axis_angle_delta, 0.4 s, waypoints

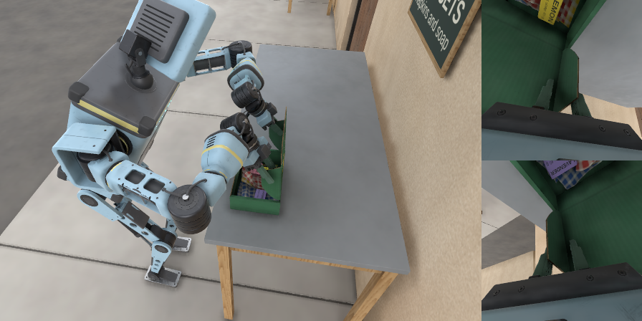R 562 -114 195, 62 -18 -77, 29 96 1, 32. L 563 128 196, 62 17 -77, -27 96 0, 32. Base. Camera 583 -818 973, -12 69 -71, 98 17 0

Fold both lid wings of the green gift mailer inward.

right position: -0.3 -1.0 0.0; gripper: 4.9
left position: -0.3 1.0 0.0; gripper: 5.0
base: 0.0 0.0 0.0
